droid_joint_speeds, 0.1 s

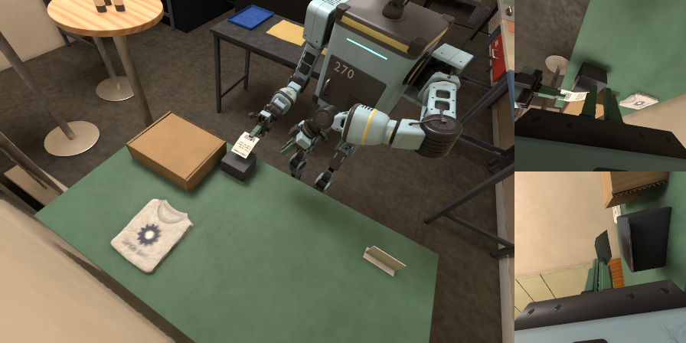R joints -1 11 -14 107 -8 -6 106, 484 -170 134, 97 26 1, 1 0 -100, 0. L joints 100 25 -105 102 -110 52 27, 487 10 205, 35 -35 -87, 83 54 12, 13. Torso joints 517. Base. Camera 1043 320 900, -47 -36 -81, -71 70 10

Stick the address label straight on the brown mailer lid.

[0.04, 0.07, -0.02, 0.28, 0.08, -0.30, 0.00, 1.00, 0.00, 0.00, 0.00, 0.00, 0.00, 0.00, 0.00, 0.88, 0.000, 0.000, 0.000, 0.00]
